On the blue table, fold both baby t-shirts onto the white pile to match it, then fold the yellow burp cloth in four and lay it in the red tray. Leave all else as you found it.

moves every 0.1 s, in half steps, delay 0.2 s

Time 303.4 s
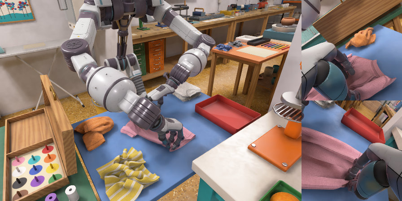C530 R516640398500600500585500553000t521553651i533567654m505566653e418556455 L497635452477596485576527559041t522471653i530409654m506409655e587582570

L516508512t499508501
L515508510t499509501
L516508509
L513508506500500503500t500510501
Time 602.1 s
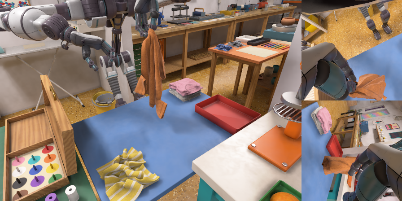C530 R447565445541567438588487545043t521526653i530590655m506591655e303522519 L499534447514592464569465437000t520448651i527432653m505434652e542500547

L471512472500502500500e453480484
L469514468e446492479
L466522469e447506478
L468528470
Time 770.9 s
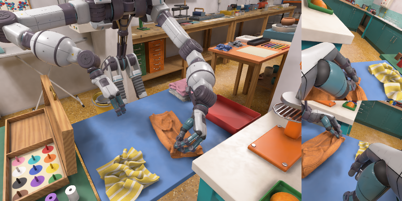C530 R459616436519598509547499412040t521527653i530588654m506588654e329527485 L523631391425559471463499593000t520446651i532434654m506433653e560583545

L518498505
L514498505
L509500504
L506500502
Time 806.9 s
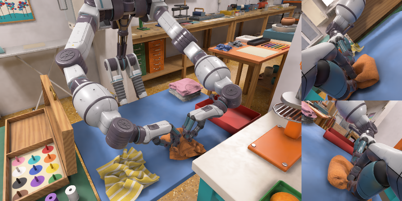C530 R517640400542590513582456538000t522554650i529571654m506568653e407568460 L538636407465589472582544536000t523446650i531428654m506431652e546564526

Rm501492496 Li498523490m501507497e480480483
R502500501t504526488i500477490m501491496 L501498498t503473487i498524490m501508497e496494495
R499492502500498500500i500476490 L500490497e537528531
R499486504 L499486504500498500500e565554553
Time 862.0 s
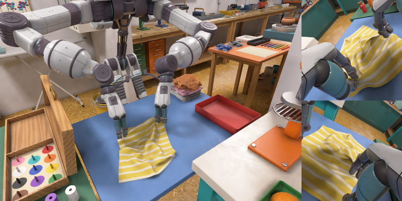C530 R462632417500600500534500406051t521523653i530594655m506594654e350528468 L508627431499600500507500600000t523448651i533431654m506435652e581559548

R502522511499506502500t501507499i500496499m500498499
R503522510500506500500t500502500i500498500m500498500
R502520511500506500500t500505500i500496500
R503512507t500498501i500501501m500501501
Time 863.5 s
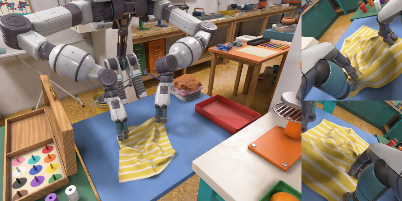C530 R463639421500600500528500404044t521526653i530590654m506590654e353531466 L508627431499600500507500600000t523448651i533431654m506435652e581559548

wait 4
Ri500501500
hold
hold
Rm500501501
hold
hold
Rt500503500i500498500m500498500
R499506502t501509499i500495500
Rt502519496i500489498m500494498
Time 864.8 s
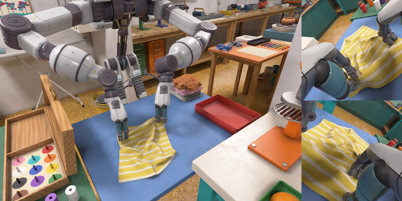C530 R463639421500600499528499404044t521526653i530590654m506590654e353531466 L508627431499600500507500600000t523448651i533431654m506435652e581559548

Rt502526494i500485497m500491498
Rt502523493i500485496m500491498
R499504502t501511497i500491498
Rt500499501i500498500m500497500
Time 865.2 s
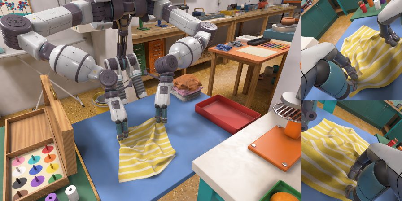C530 R463640421500600499528500404013t523546649i530577652m506582652e353531466 L508627431499600500507500600000t523448651i533431654m506435652e581559548

Rt499492504i500502502m500499502
R500504500t498491504i500503502m500500502
Rt499493503i500504502
Rt499495502i500502501m500500501
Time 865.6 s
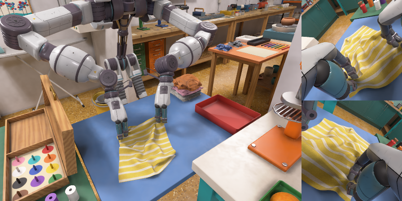C530 R463640421500600499528499404008t523548650i530574652m506578652e353531467 L508627431499600500507500600000t523448651i533431654m506435652e581559548

Ri500503501m500500501
Rt499495501
R499508502t499493501i500504501m500503501
R498506503t499490502i500507501m500505501
Rt499489502i500507501m500506501
R498506499t500490502i500507501m500506501
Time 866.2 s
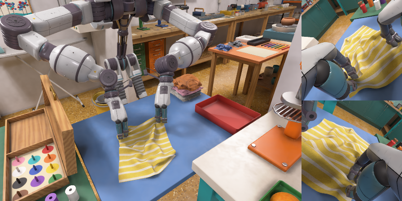C530 R463639421500600499528499404015t522542651i530577654m506578653e353531466 L508627431499600500507500600000t523448651i533431654m506435652e581559548

Rt500491501m500505501
R500506500t500491501i500504500
Rm500503501
Rt500499501i500498501m500498501
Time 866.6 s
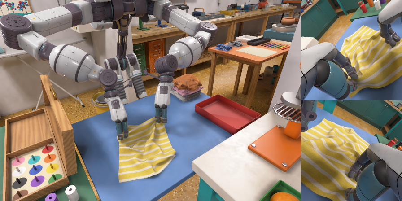C530 R463639421500600500528500404028t521535653i530583654m506584654e353531467 L508627431499600500507500600000t523448651i533431654m506435652e581559548

R499504502t501508499i500494499m500498500
Rt502521495i500487497m500494498
Rt504532489i500480493m500490496
R500504500t503529489i500482494m500490497
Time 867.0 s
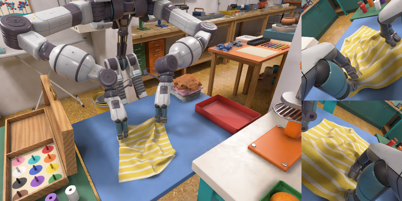C530 R463639421500600500528500404025t521536653i530581654m506582654e353531467 L508627431499600500507500600000t523448651i533431654m506435652e581559548

R500502500t502516494
R499502502t501510497i499492498
R499504502t500505499i499494499m500499501
R500506500t500500501i499496500m500500502
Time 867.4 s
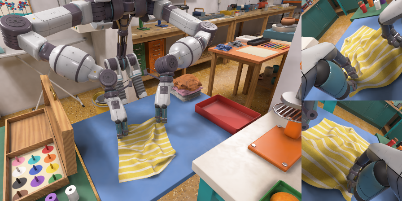C530 R463640422500600500528500404000t523555648i530572652m506573651e353531467 L508627431499600500507500600000t523448651i533431654m506435652e581559548

Rt500497502i500498500m500501502
Rt499495502i500499500
Rt499495503i500500501
Rt500495502i500501501m500502501
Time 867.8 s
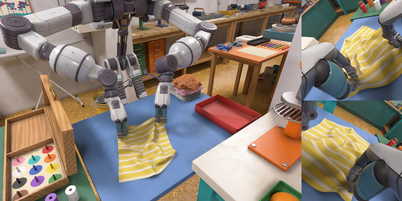C530 R463640422500600499528499404000t522552649i529571653m506573653e353531467 L508627431499600500507500600000t523448651i533431654m506435652e581559548

R499506502t500494502i500503501m500503501
R498506503t500493502i500504501m500502501
R498506503t499492502
Rt499495502i500501501m500499501
R499506502t500503500i500499500m500499500
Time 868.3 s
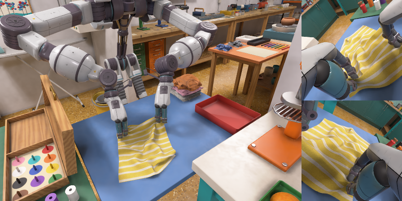C530 R463639422500600499528499404005t522547652i529573653m506574653e353531467 L508627431499600500507500600000t523448651i533431654m506435652e581559548

R498506503t501513496i500492498m500497499
Rt502520492i500487495m500494497
Rt503525489i500484493m500492496
Ri500484493m500493497
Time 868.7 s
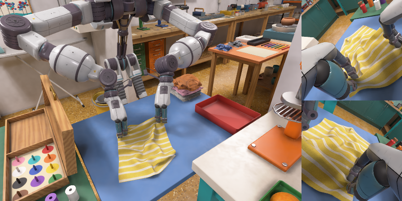C530 R462639422500600500528500404000t522551651i529570653m506572653e352531467 L508627431499600500507500600000t523448651i533431654m506435652e581559548

R500504503t503525488i499483493m501494498
Rt504526488i499482493m501494498
R500506503
Rt504527487i500481492m500494497
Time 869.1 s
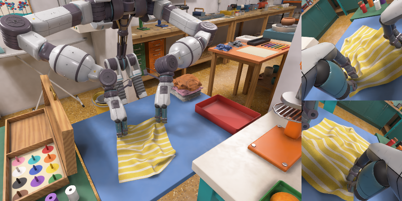C530 R462640423500600499528500404000t522553650i530570653m506569652e352531467 L508627431499600500507500600000t523448651i533431654m506435652e581559548

Ri499480492m500493497
hold
hold
hold
Rt505527487
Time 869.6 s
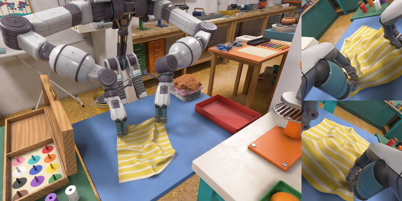C530 R463639423500600499529499404000t521553650i530570653m506568652e352532467 L508627431499600500507500600000t523448651i533431654m506435652e581559548

hold
hold
R497506500
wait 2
R500494500500498500500 L504492501498498499500
R503482500 L510482502497496498500
R508470499498496499500 L514474505497494498500e512482504
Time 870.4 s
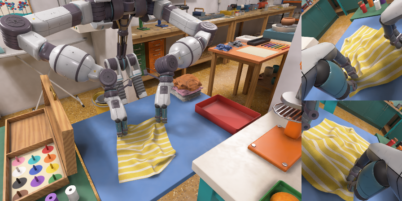C530 R463639423500600499529499404000t521553651i529570653m506568652e352532467 L508627431499600500507500600000t523448651i533431654m506435652e581559548

R510464497497494498500 L515472506498494496500
R510460497497494498500 L518470505498492496500
R511458498498494499500 L518468505497492498500
R515454496498492499500 L522464503497492498500
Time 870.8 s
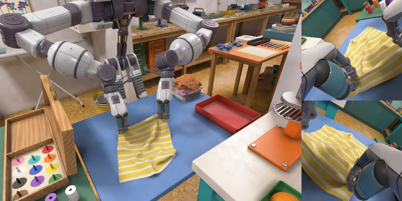C530 R464633422501600498532497405000t521553651i529570653m506568652e351530468 L511622432502600498503502600000t523448651i533431654m506435652e583556549

R519450491497492498500e497480500 L523462502497492498500
R521448491497492498500 L526458501497490498500
R524446487497492498500 L528456502497490498500
R526446487496492499500 L529456501497490498500e515476506
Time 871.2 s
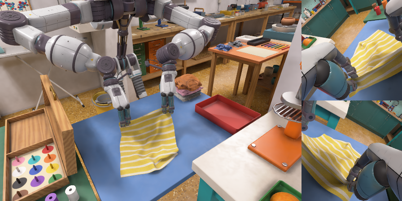C530 R468622421503600496537495407000t521553651i529570653m506568652e349527469 L515614432503600495496505600000t523448651i534431654m506435652e586553551

R528444485496492499500 L530456499497488498500e515474506
R530444482496490499500 L533454499497488498500e514474508
R531444480497490498500 L533452499497488498500e513476509
R534444480497492498500 L537450497497488498500e513476509
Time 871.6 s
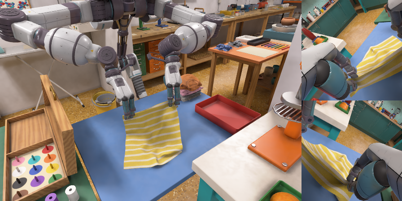C530 R474610418504600493543492410000t521553651i529570653m506568652e350524468 L521604432505600493488508599000t523448651i534431654m506435652e589549552

R534448480496494499500 L538454498496490499500e516478509
R536450477496492499500 L540454496496490499500e515478510
R538452473496492499500 L542454496497488498500e513478509
R540448472496494499500 L543450494497488498500e513474509
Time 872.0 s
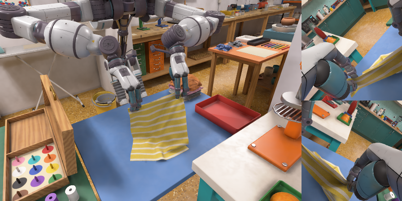C530 R482599414506599491548489413000t521553651i529570653m506568652e353520466 L528594432506599490480511597000t523448651i534431654m506435652e592544554

R538454473498494499500 L542458496498490499500i495521491e513478509
R540454472497494498500 L545458495497490498500m500506497e512478511
R541456470496494499500 L543456494497488498500e510478510
R538460470496494499500 L542460496496488499500i500523490e510480507
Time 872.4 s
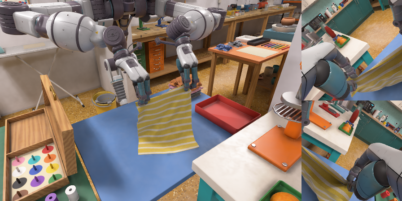C530 R491588408508599489552487416000t521553651i529570653m506568652e359517463 L537584430508599488473514595000t523447651i530430654m506435652e594539555

R535462471496494499500 L543464494498490499500
R532462471496494499500e527480490 L542466493498492499500
R530464475496494499500 L539464493497492498500
R527468475496496499500 L538470495497492498500
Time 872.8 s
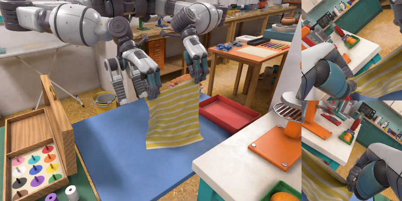C530 R500579403509599487557484419000t521553651i529570653m506568652e366513460 L545575429509599486466516593000t522447651i524429654m506436652e596535557

R525470476496496499500 L538472495497492498500
R522474476 L536474494497492498500
R518478478497498500500 L533478494498494499500
R517482480497498500500 L531482495498494499500
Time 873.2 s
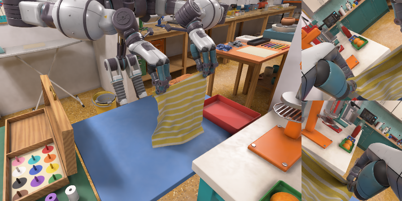C530 R508572399511598485560481422000t521553651i529570653m506568652e372510457 L551569427511598484461519590000t522447651i525429654m506436652e597532557

R511486481497498500500 L527486497
R502492487 L517492500
R494498491497500500500 L512498504500498500500
hold
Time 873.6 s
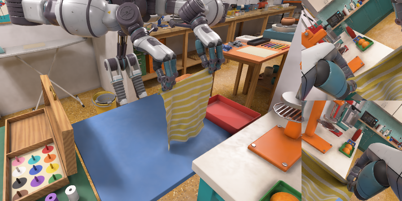C530 R512568397511598484561480424000t521553651i529570653m506568652e377508456 L555565426512598483459520589000t522447651i525429654m506436652e597531558

hold
L509502501
hold
hold
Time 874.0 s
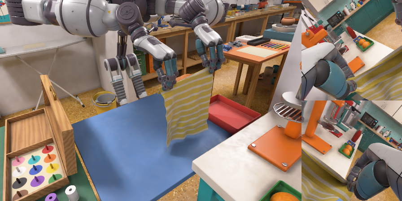C530 R512568397512598483562480424000t521553651i529570653m506568652e377508456 L555565426511598483459521589000t522447651i525429654m506436652e598531558

hold
hold
hold
hold
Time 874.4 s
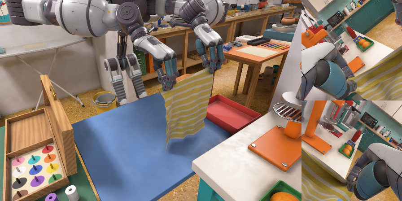C530 R512568396512598483562480424000t521553651i529570653m506568652e377508456 L555565425511598483459521589000t522447651i525429654m506436652e598531558

hold
hold
hold
hold
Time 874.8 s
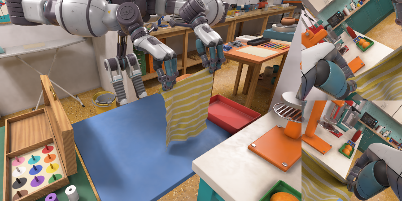C530 R512568396512598483562480424000t521553651i529570653m506568652e377508456 L555565425511598483459521589000t522447651i525429654m506436652e598531558

hold
hold
hold
hold
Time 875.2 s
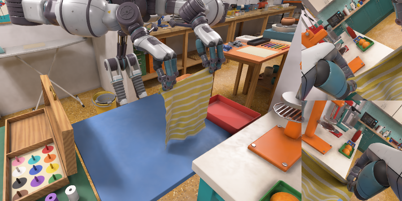C530 R512568396512598483562480424000t521553651i529570653m506568652e377508456 L555565425511598483459521589000t522447651i525429654m506436652e598531558

hold
hold
hold
hold
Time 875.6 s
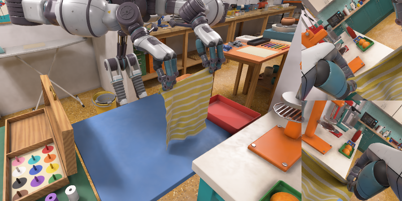C530 R512568396512598483562480424000t521553651i529570653m506568652e377508456 L555565425511598483459521589000t522447651i525429654m506436652e598531558

hold
R495502494 L506502502
R498502496 L504502501
R500500497 L501502498
